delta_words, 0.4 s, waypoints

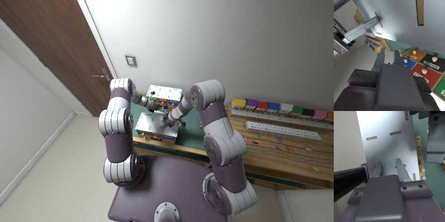R -25 693 394, -50 86 10, 20 1 98, 40. L -20 681 502, 82 56 -5, -40 64 66, 27. Base. Camera 869, 0 81 59, 100 0 0

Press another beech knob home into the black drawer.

R down 12 tipaway 1 tipright 1 open 1 L right 30 down 60 away 30 tipaway 26 cw 25 tipleft 4 B500500500
